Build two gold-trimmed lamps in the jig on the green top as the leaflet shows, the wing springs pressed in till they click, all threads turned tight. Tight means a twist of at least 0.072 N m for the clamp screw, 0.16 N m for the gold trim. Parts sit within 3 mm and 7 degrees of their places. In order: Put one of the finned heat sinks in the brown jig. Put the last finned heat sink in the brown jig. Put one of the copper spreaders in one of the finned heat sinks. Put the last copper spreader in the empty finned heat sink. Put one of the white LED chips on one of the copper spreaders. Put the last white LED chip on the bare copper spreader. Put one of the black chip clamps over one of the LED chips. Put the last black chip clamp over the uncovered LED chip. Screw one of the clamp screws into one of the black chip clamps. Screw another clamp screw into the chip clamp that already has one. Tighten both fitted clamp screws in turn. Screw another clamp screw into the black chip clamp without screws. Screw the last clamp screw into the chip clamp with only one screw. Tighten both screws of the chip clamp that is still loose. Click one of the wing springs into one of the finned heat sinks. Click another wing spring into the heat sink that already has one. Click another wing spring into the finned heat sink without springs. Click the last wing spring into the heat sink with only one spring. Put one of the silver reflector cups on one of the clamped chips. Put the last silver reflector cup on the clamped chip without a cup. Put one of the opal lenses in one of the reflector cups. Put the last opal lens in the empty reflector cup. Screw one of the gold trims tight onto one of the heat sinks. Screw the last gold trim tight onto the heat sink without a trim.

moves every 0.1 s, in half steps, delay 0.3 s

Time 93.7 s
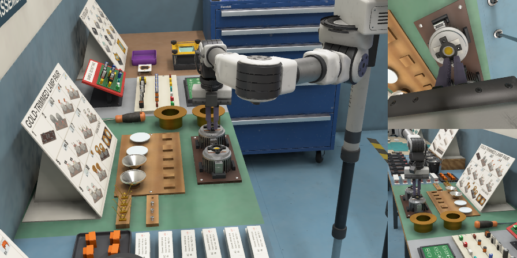C526 R510668596500600501600500492008e532597508

R502502499500620500500
R502502499500624500500
R500502500500624500500e499516498
R500502500500626500500
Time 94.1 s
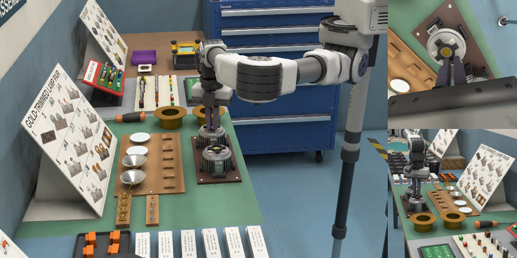C526 R510668596500600501586500450008e532598508

R500502500500626500500
R500502500500624500500
R500502500500624500500
R500502500500624500500
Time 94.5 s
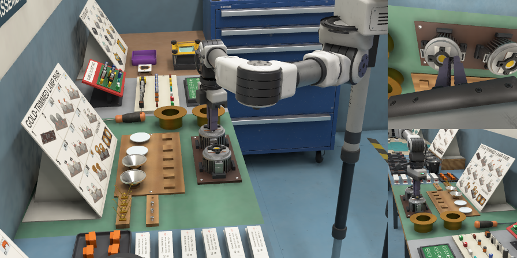C526 R510668596500600501503501400008e532601508

R500502500500624500500e499514498
R500502500500624500500
R500502500500624500500
R500502500500624500500
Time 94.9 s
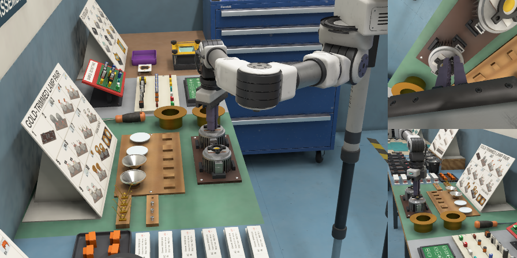C526 R510668596500600501431501427008e532602508

R502502499500622500500
R502502499500622500500e500512500
R502504499500624500500
R500504500500624500500
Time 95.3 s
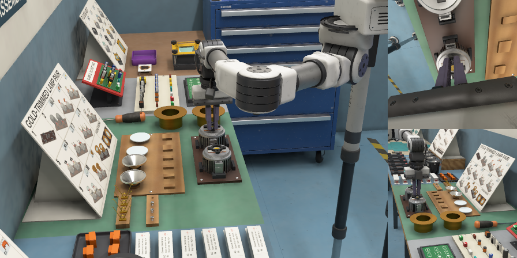C526 R510668596500600501400500509008e532604507

R500504500500622500500
R500504500500622500500
R502504499500624500500
R502504499498624501500
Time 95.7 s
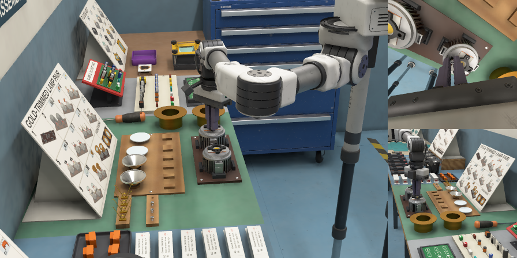C526 R510668596500600501454499589008e532606507

R502504499498622501500
R502504499500622500500e500510500
R502504499500624500500
R502504499500616500510
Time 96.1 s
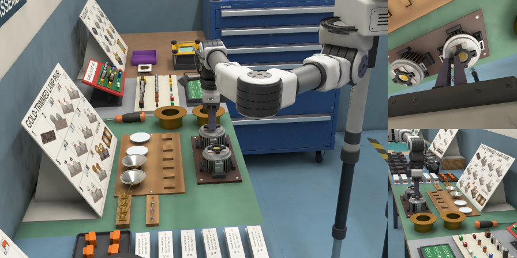C526 R510668596500600501541499591008e532606507

R502504499498574501506
hold
R502504499499504498500
R500504500
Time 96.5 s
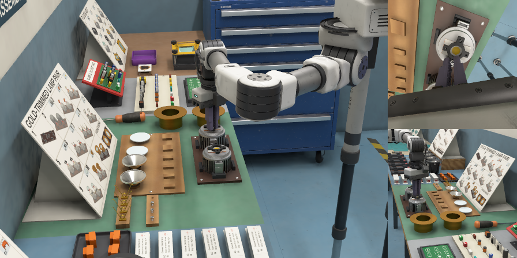C526 R510668596500600501592500538008e532607507

hold
hold
R498480495498484501500
R492460486498468501500
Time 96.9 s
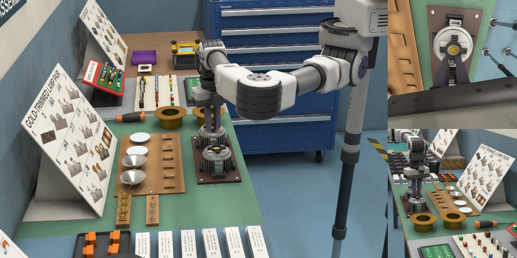C526 R510668596501600501593499536014e532607507

R476464456500462500500
R458482424500462500500
R448498405500460500500
R447508403500460500506
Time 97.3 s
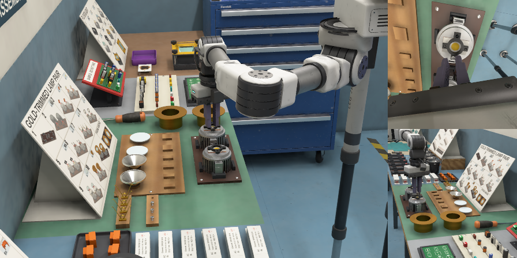C526 R508662592500600501585499552014e535604505

R449514402500462500500
R449518402500462500500
R449520404498462501500
R448520405498462501500
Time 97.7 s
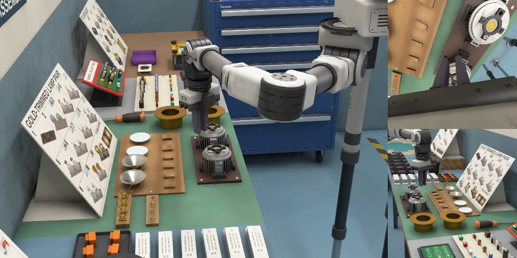C526 R498662574500600501570499572015e548605495

R448522405498462501500
R448524405500462500500
R448526407500462500500
R450526406498462501500
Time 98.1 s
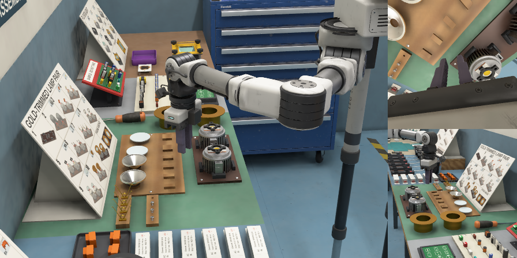C526 R486667551500600501544499590020e555607491

R452526410498462501500
R455526417498462501500
R466524438498464501500e494518501
R476520460498466501500
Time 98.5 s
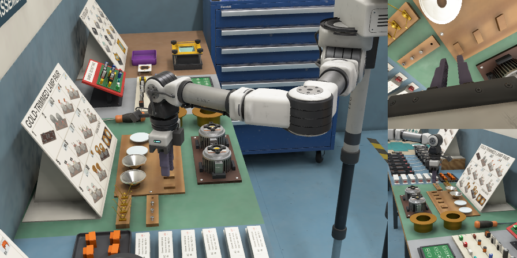C526 R477672534501600501520499598020e556609490

R488510481500478500500
hold
R500500500
hold
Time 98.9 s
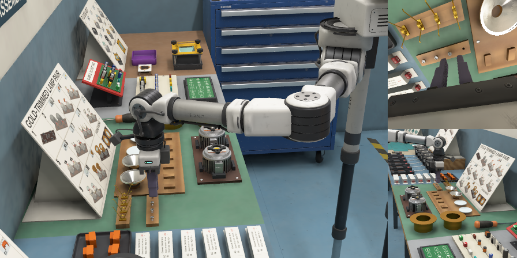C526 R470677521501600501494499600020e555612491

hold
R500514500
R498526501
R499530503
R499524503
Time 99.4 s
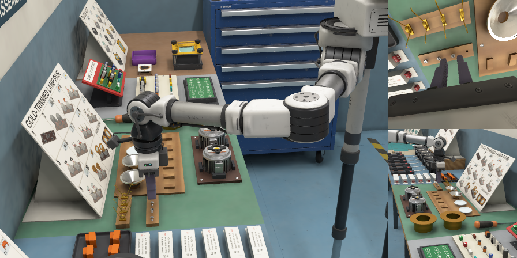C526 R470677521501600501494499600020e555613491

R500514500
R500508500
hold
hold
